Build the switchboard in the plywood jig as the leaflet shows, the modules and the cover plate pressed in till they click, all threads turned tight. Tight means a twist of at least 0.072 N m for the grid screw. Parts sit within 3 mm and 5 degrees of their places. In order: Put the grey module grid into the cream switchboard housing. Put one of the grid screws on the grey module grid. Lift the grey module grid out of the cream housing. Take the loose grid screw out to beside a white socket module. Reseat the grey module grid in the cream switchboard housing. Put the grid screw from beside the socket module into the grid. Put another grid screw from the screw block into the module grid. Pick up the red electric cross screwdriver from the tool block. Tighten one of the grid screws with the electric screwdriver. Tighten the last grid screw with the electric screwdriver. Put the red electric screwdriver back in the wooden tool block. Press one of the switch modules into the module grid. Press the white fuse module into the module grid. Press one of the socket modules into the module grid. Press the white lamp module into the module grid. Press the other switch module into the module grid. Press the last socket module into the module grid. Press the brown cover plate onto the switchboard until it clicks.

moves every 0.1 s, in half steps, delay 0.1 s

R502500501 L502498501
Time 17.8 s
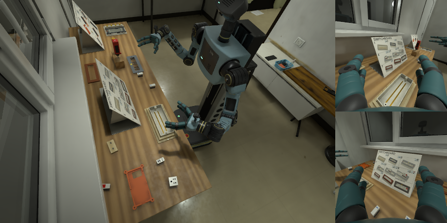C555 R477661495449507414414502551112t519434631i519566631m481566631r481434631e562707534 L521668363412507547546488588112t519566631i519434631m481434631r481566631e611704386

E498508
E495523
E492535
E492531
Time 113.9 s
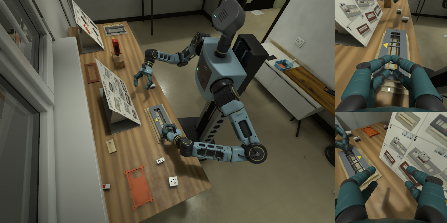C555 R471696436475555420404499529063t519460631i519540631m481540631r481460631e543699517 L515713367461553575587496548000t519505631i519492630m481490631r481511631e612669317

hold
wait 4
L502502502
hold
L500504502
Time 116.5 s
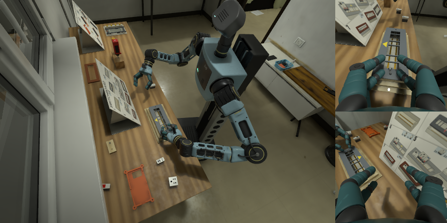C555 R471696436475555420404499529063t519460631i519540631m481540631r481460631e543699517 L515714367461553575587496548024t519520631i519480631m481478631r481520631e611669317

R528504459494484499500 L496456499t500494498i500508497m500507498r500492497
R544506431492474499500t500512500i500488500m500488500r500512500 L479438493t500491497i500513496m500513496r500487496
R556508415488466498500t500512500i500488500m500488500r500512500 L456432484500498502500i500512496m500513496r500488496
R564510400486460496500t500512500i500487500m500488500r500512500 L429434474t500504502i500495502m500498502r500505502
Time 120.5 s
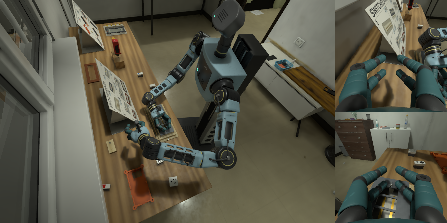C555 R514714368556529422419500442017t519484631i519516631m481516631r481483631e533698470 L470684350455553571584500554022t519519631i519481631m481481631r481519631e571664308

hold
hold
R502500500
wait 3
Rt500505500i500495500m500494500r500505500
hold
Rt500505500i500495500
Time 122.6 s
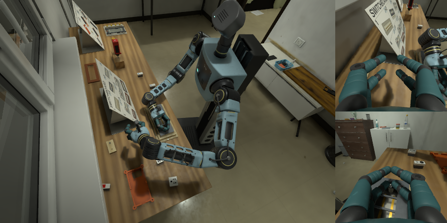C555 R514714368556529422419500442000t519493631i519507630m481509632r481489632e533698470 L470684350455553571584500554022t519519631i519481631m481481631r481519631e571664308

Re454480530
Re445474535
R502498502504500503500e443468531
R502498500513500510500e449466521
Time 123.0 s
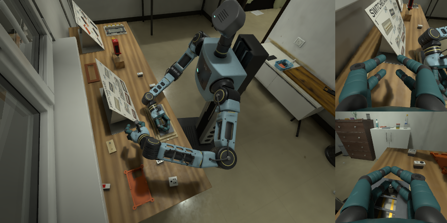C555 R514714368556529422419500442000t519493631i519507630m481508632r481489632e527695474 L470684350454553571584500554022t519519631i519481631m481481631r481519631e571664308

R505496497524500517500
R507494495533500523500
R509494493537498525500
R509494491539500527500
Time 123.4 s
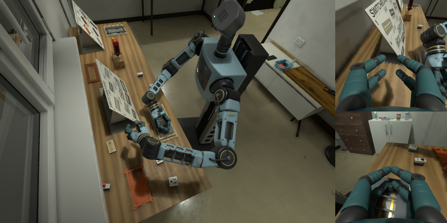C555 R515714367553542426419500442000t519493631i519507630m481508632r481489632e519690477 L470684350454553571584500554022t519519631i519481631m481481631r481519631e571663308

R509496491539500527500
R512496489538500529500t500502499i500497499
R512498489540500530500m500498499r500502499
R512498489540500530500m500499499r500501499
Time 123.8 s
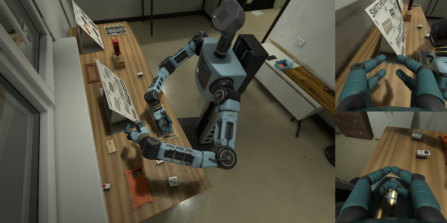C555 R516714365545564438419501441000t519493631i519507630m481504630r481493630e513682473 L470684350455553571584500554022t519519631i519481631m481481631r481519631e571663308

R509500491540500530500
R509500491540500530500m500500499r500500499
R507500491537500527500m500501500r500499500
hold
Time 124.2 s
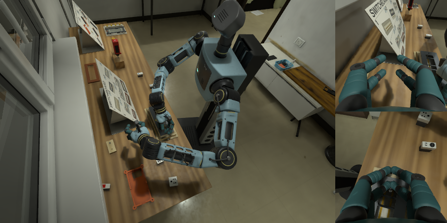C555 R517715364533583456419501441000t519494630i519507630m481504630r481493630e511674464 L470684350455553571584500554022t519519631i519481631m481481631r481519631e571663308

R504498499513500510500m500501500
hold
hold
hold
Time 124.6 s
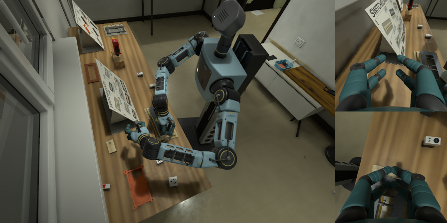C555 R517715363526590465419501442000t519494630i519507630m481506630r481492630e511670459 L470684350455553571584500554022t519519631i519481631m481481631r481519631e571663308

Rm500499499
hold
Rm500498500
Rm500498500r500501500
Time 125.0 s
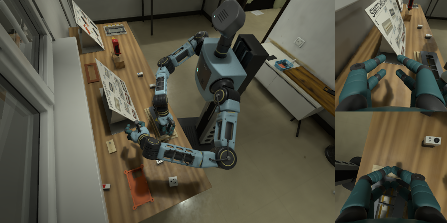C555 R518715363526590465419501442000t519494630i519507630m481506630r481492630e511670458 L470684350455553571584500554022t519519631i519481631m481481631r481519631e571663308

hold
hold
R501482504t500492502i500507502m500508502r500493502
R499462506498502500500t500468505i500531505m500533506r500469505
R493450523489506494500t500455503i500551502m500553502r500450502
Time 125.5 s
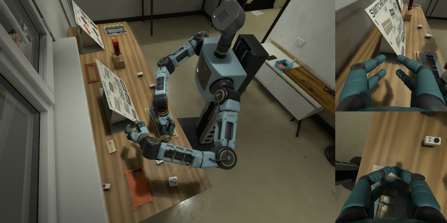C555 R518714363526590465419501442000t519493631i519507631m481506630r481491631e511669459 L470684350455553571584500554022t519519631i519481631m481481631r481519631e571663308

R484450542479510489500t500453498i500549499m500550499r500453499e474512569
R476458559472514484500
R472468569466516481500r500485496
R472484573464518481500i500506498m500505498r500495498
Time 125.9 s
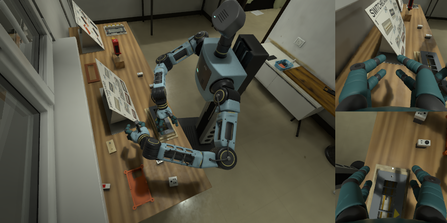C555 R515706368528585456416499446098t519443633i519556633m481557633r481443633e507671468 L470684350454553572584500554022t519519631i519481631m481481631r481519631e571663308

R472494573464518481500r500498499
R472506573464518481500
R472516571467516479500
R475524561470514482500
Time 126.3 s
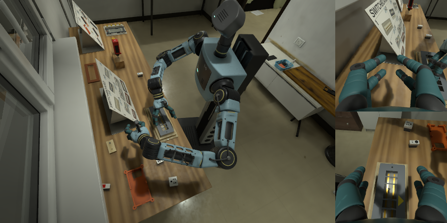C555 R510704379531571437411498455108t519438631i519562632m481562631r481438631e509679488 L470684350454553571584500554022t519519631i519481631m481481631r481519631e571663308

R481524550476512487500
R489518533485508492500 L502500502
hold
R499504508
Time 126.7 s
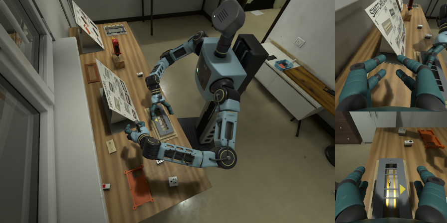C555 R507707387531558425408500461108t519438631i519562631m481562631r481438631e515686500 L470684350455553571584500554022t519519631i519481631m481481631r481519631e571663308

hold
hold
hold
hold
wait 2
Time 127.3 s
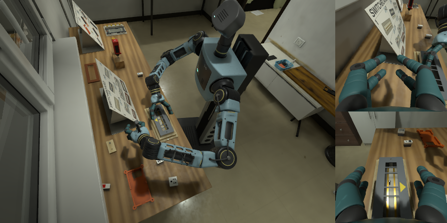C555 R507708388531557424407500462108t519438631i519562631m481562631r481438631e516686501 L470684351455553571584500554022t519519631i519481631m481481631r481519631e571664308

R502518500498498500500t500502500i500499500m500499500r500502500
R502536500t500505501i500493502m500493502r500508502
R502546500t500501500i500499500m500499500r500501500
R502544502t500504501i500494501m500494501r500506501
R502530502t500501500i500499499m500500499r500500499
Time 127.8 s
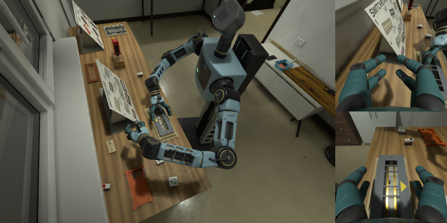C555 R507712388532557424408500461102t519441632i519559632m481558632r481442632e517688501 L470684350455553571584500554022t519519631i519481631m481481631r481519631e571664308

Rt500502500i500498500m500498500r500503500
Rt500500499i500501499m500501499r500499499
Rt500502500i500497500m500497500r500504500
R502500502t500499499i500501499m500501499r500498499
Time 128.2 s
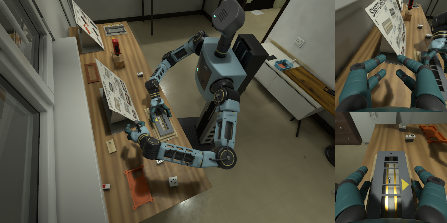C555 R507716388532557424408500461098t519443631i519557632m481557632r481444632e518689500 L470684350455553571584500554022t519519631i519481631m481481631r481519631e571663308

hold
hold
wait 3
Rt500506500i500495500m500495500r500506500
hold
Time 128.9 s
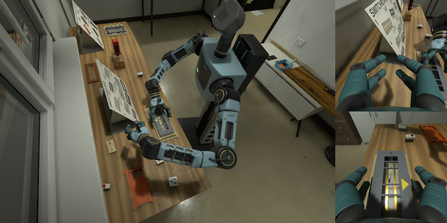C555 R507716388532557424408500461100t519442631i519558631m481558631r481442631e518689500 L470684350455553571584500554022t519519631i519481631m481481631r481519631e571664308

Rt500506500i500495500m500495500
Rt500506500i500495500m500495500r500505500
Ri500495500m500495500r500505500
Rt500503501i500498501m500497501r500503501
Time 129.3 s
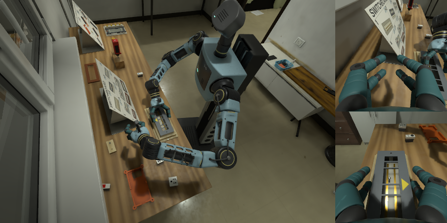C555 R507716388532557424408500461086t519450631i519552631m481553631r481448631e518689501 L470684350455553571584500554022t519519631i519481631m481481631r481519631e571664308

Rt500505501i500493501m500492501r500509501
Rt500508501i500489501m500486501r500514501
Rt500508500i500487500m500485501r500516501
Ri500491500
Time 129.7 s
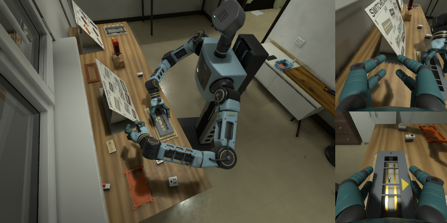C555 R507716388532557424408500461071t519457632i519544632m481551631r481449631e518689501 L470684350455553571584500554022t519519631i519481631m481481631r481519631e571664308

Rt500494500i500506499m500496500r500504500
hold
Rt500493500m500495500r500505500
Rm500494500r500506500
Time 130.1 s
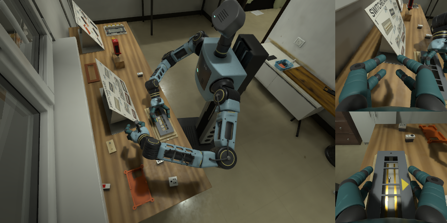C555 R507716388532557424408500461076t519453632i519545631m481552631r481448631e518689501 L470684350455553571584500554022t519519631i519481631m481481631r481519631e571664308

Rm500493500r500507501
R502496502r500508501
R502492502m500492501r500509501
R500490502
R500490502m500491501r500510501
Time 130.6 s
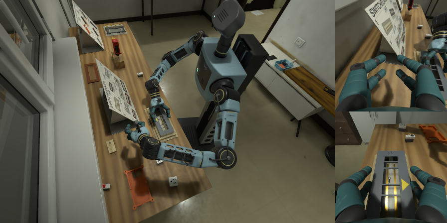C555 R507716388532557424408500461080t519452631i519548631m481551630r481448631e518689501 L470684350455553571584500554022t519519631i519481631m481481631r481519631e571664308

Rm500490501r500511501
hold
Rm500489501r500512501
hold
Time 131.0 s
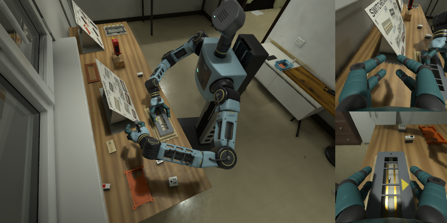C555 R506715388532557424408500461080t519452631i519548631m481551631r481449631e518689501 L470684350455553571584500554022t519519631i519481631m481481631r481519631e571664308

Rm500488501r500513501
Rm500487501r500514501 Li500499500
Lt500507502i500493502m500493502r500507502
Rm500486501r500515501 Lt500520504i500481504m500478504r500519504
Rr500516501 Lt500534503i500465503m500467503r500536503
Rm500485501 Lt500538499i500462499m500460498r500538499
Rr500517501 Lt500529496m500470496
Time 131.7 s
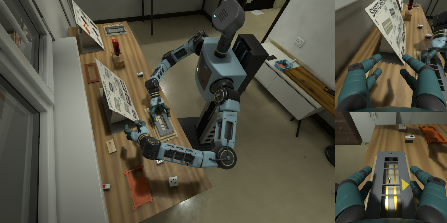C555 R506715388532557424408500461080t519452631i519548631m481551631r481449631e518689501 L470684350455553571584500554055t519537635i519466635m481465635r481534635e571664308

Rm500484501 Li500481496m500481496r500519496
Rm500483501r500518501
hold
R502496502m500482501r500519501 Lt500495500i500505499m500505499r500495499
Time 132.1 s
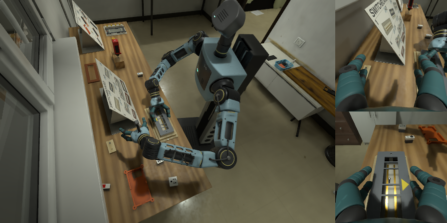C555 R506715388532557424408500461080t519452631i519548631m481551631r481449631e518689501 L470684350455553571584500554112t519565631i519437632m481435632r481564632e571664308

R502480502r500520500 L507502507494506501500t500488500i500511500m500511500r500489500
R501462506m500481500 L512508514487514504500t500488500i500511500m500511500r500489500
R493444525r500520500 L519514521481524505500t500489500i500511500m500511500r500489500
R483436550m500480500r500521500e484472540 L525518526475532509500t500489500i500511500m500511500r500490500
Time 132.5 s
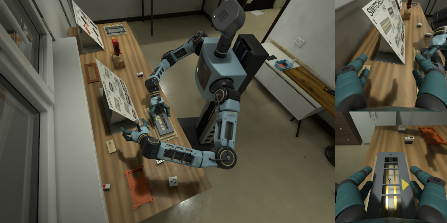C555 R506713388532557424408500461080t519452631i519548631m481551631r481449631e517688501 L471685351456555571586502551096t519556631i519444632m481443632r481556632e571663308

R472444583m500479500 L528520530471536508500t500489496i500511498m500511499r500490499
R463460610r500522500 L530522530468538510500t500489490i500511492m500511493r500490493
R456472627m500478500 L530522530468538510500t500485484i500512486m500511488r500489488
R454478633r500523500 L530522530468538510500t500485484i500515483m500516482r500483482
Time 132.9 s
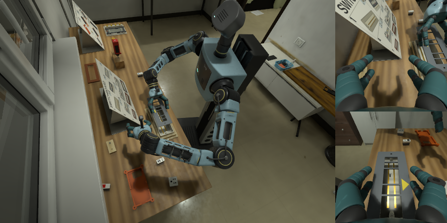C555 R502704399531557424408500462080t519452631i519548631m481551631r481449631e516684510 L475688355467563570593513533070t519542628i519456630m481455630r481545630e569664308

R453480635m500477500 L530522530469538508500t500488488i500513486m500514485r500486485
R453480635 L530522530469538508500t500491492i500510489m500511488r500489488
R454480633m500476500r500524500 L530522530469538508500t500494496i500509493m500509493r500491493
R457482625r500525499 L530524530469538508500t500498498
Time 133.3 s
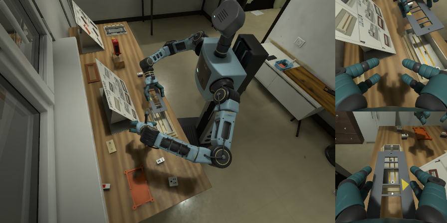C555 R494700421531557424408499462080t519452631i519548631m481551631r481449631e521679525 L480692360477574563597522509038t519526611i519472613m481472613r481528613e566665309

R463486606m500475499 L530522530468540510500t500498499i500503498m500502498r500497498
R473488581m500474499 L532524533468540510500i500502500m500502499r500498499
R483492550r500526499 L530522530468538510500i500501500
Rm500473499 L530524530471538508500
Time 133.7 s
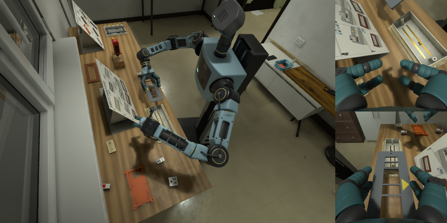C555 R488698439531557424408499462080t519452631i519548631m481551631r481450631e526674534 L485697365486583553595527483029t519523609i519477609m481477609r481523609e564665310

Rr500527499 L532524531471538508500
Rm500472499 L532524531471538508500
L532522531468538510500
Rm500471499r500528499 L532522531468538510500
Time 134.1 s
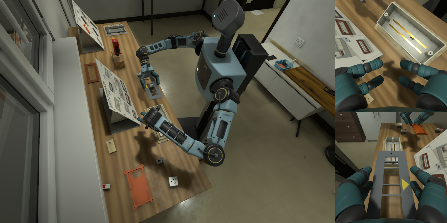C555 R487697442532557424408500461080t519452631i519548631m481551631r481450631e526673535 L490701369492591541587527459028t519522609i519478609m481478609r481523609e561666311

L532524531468538510500
Rm500470498r500529498 L530524530468538510500
L532524531469538508500
Rm500469498 L532524531469538508500
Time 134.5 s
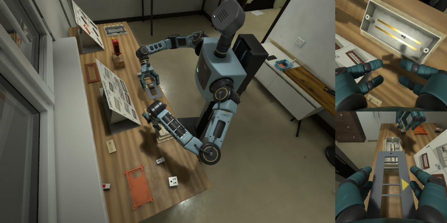C555 R487697442532557424408500461080t519452631i519548631m481551631r481450631e526673535 L495705374493597525574522437028t519522609i519478609m481478609r481523609e557668313

Rr500530498 L532524531468538510500
Rm500468498 L532524531470538510500
Rr500531498 L532522531470538510500
L530522528471536508500
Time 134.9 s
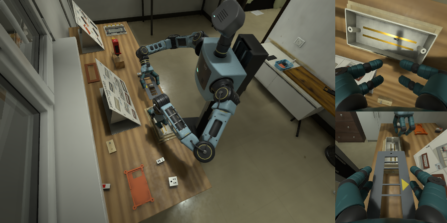C555 R487697442532557424408500461080t519452631i519548631m481551631r481450631e526673535 L500710378492599509557512419028t519522609i519478609m481478609r481523609e553670317

Rm500467498r500532498 L525518524475530507500
Rm500467497r500532497 L520514519481522505500
Rm500466497 L513508512
Rr500533497 L507504505496506501500
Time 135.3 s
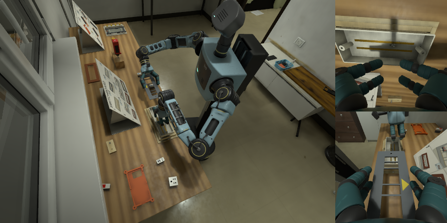C555 R487697442532557424408500461080t519452631i519548631m481551631r481450631e526673535 L504713382488599496542502409028t519522609i519478609m481478609r481523609e549673320

Rm500465497
Rr500534497
hold
Rm500464496
Rr500535497
Rm500463496r500535496
Rr500536496 L502500498
R502500498m500462496
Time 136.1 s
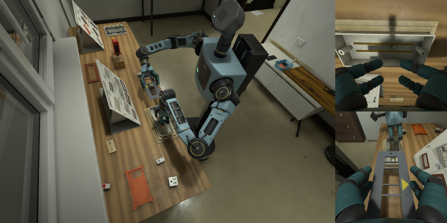C555 R487697442532557424408500461080t519452631i519548631m481550631r481450631e526673535 L505714383487599495539500408028t519522609i519478609m481478609r481523609e549673321

hold
Rm500461495r500537496
L502500500
R502498500
Rm500460495r500538495
hold
Rr500539495
Rm500459495
hold
Rr500540495
hold
Rm500458494
hold
Rr500541495 L502502500t500503501i500497500m500498500r500502500
L499520504498498502500
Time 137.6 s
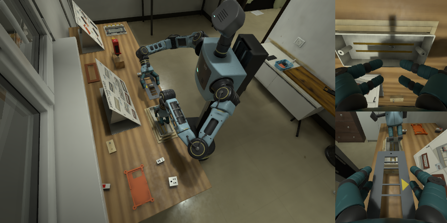C555 R487697442532557424408500461080t519452631i519548631m481550631r481450631e526673535 L505714383487599495539500408028t519522609i519478609m481478609r481523609e549673320

Rm500457494 L499538506i500498500
Rr500542494 L499550508497498504500
L499550504
Rm500456494 L501546504500498502500
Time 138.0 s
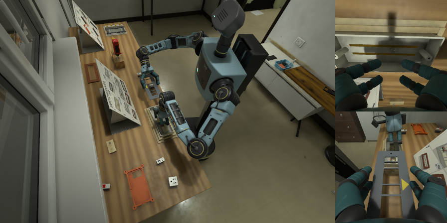C555 R487697442532557424408500461080t519452631i519548631m481550631r481450631e526673535 L504720384486599494540500408033t519525610i519475609m481476609r481524609e549675321

L502542500
L502540500
Rr500543494 L502538500
L502526500
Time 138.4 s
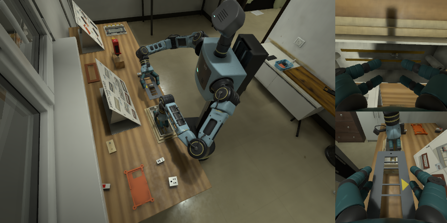C555 R487697442532557424408500461080t519452631i519548631m481550631r481450631e526673535 L504727384486599493541500409033t519525610i519475609m481476609r481524609e551677322

hold
Rr500544494
hold
hold
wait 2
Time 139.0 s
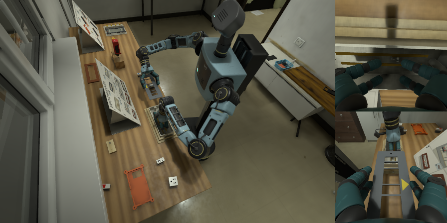C555 R487697442532557424408500461080t519452631i519548631m481550631r481450631e526673535 L504730384486599493541500409033t519525610i519475609m481476609r481524609e552678322

hold
L500506500
L500512500
L500516500
L500516498
hold
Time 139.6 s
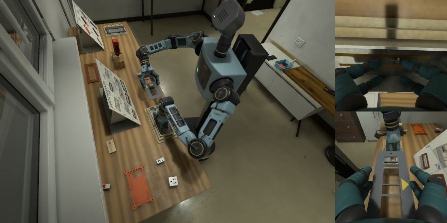C555 R487697442532557424408500461080t519452631i519548631m481550631r481450631e526673535 L504731384486599493541500409033t519525610i519475609m481476609r481524609e552679323

L502508498
hold
hold
L502506500t500500501
Li500499501
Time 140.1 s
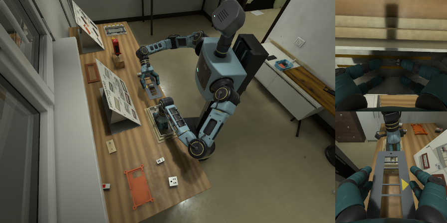C555 R487697442532557424408500461080t519452631i519548631m481550631r481450631e526673535 L504732384487599493541500409033t519525609i519476608m481476609r481524609e552679323

Li500499502
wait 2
L502504498t500495501i500505501m500505500r500495500
L503502496
Lm500505500r500495500
Lt500495500i500505500m500505500r500495500
Lt500495500i500505500m500505500r500495500
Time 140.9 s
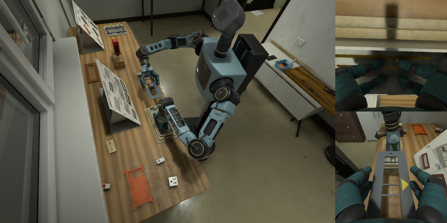C555 R487697442532557424408500461080t519452631i519548631m481550631r481450631e526673535 L504732384487599494541500409024t519520609i519480609m481480609r481520609e552679322

Lt500495500m500505500r500495500
Lt500495501i500504501m500505500r500495500
Lt500496501i500504501m500505500r500495500
Lt500496501i500504501m500505500r500495500
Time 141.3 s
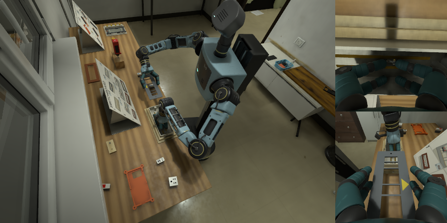C555 R487697442532557424408500461080t519452631i519548631m481550631r481450631e526673535 L504732383486599493541500409013t519514608i519485608m481485609r481515609e552678322

Lt500499501i500500501m500505500r500495500
Lt500501500m500505500r500495500
Lm500505500r500495500
Li500499500m500505500r500495500
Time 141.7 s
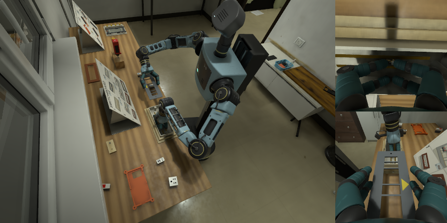C555 R487697442532557424408500461080t519452631i519548631m481550631r481450631e526673535 L504732383486599494541500409009t519511609i519487609m481491609r481509609e552678322

Lt500498499i500502499m500501498r500499498
Lt500497499i500504498m500502497r500498497
hold
Lt500497499
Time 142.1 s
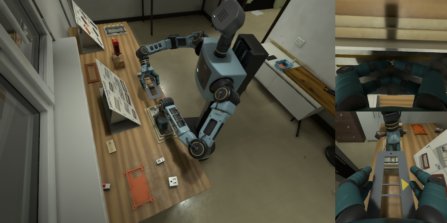C555 R487697442532557424408500461080t519452631i519548631m481550631r481450631e526673535 L504732383486599493541500409008t519511608i519487608m481493609r481507609e552679322

hold
hold
hold
hold
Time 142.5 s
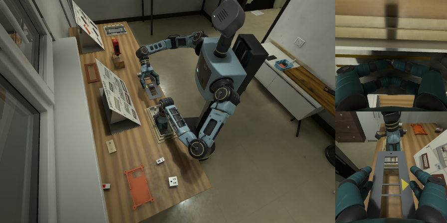C555 R487697442532557424408500461080t519452631i519548631m481550631r481450631e526673535 L504732383486599494541500409007t519510608i519487608m481494608r481507608e552678322

hold
L502498500
L502494500
L502490500
L502486500
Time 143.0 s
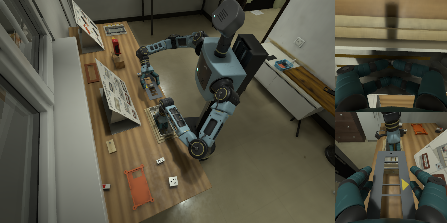C555 R487697442532557424408500461080t519452631i519548631m481550631r481450631e526673535 L504732383486599494541500409007t519510608i519487609m481494608r481507608e552678322

L502482498i500505497m500502499r500498499
L502482498t500499500
Lt500500501i500503498m500501500r500499500
L502494500
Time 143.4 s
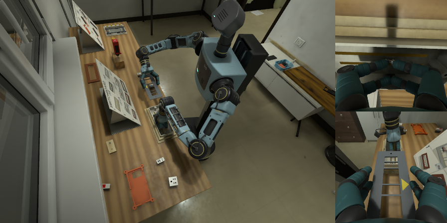C555 R487697442532557424408500461080t519452631i519548631m481550631r481450631e526673535 L504729383486599493541500409006t519510608i519487609m481494608r481507608e552678322

hold
hold
L502476500
L502452498
